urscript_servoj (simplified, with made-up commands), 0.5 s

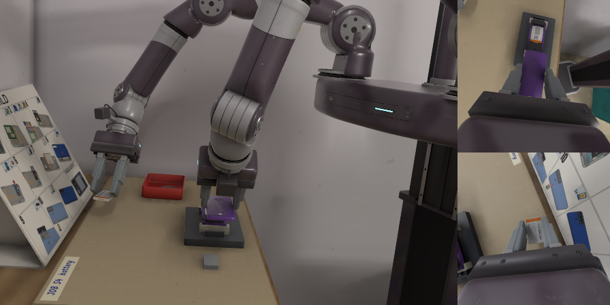R joints 21 69 19 62 62 41 48, 577 -250 79, 32 50 -81, 84 -53 0, 33. L joints -11 49 34 78 63 46 25, 413 -24 122, -20 -61 -76, -94 33 -1, 47. Torso joints 845. Base. Camera 761 760 391, -41 -89 -21, -91 40 8
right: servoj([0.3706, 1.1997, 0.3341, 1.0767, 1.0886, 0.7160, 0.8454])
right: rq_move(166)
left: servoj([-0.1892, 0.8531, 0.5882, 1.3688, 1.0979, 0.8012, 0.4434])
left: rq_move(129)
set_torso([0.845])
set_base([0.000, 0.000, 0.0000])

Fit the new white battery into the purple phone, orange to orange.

right: servoj([0.3504, 0.8388, 0.6489, 1.4150, 1.3451, 0.6496, 0.4042])
right: rq_move(188)
left: rq_move(156)
set_base([0.000, 0.000, -0.0001])
